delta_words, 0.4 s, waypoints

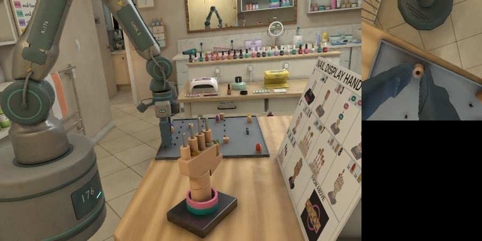R -82 383 913, -1 100 0, -1 0 100, 17. Camera 1291, -3 33 95, 100 10 0

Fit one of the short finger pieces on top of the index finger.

R right 39 up 111 near 104 tipaway 1 ccw 17 close 16
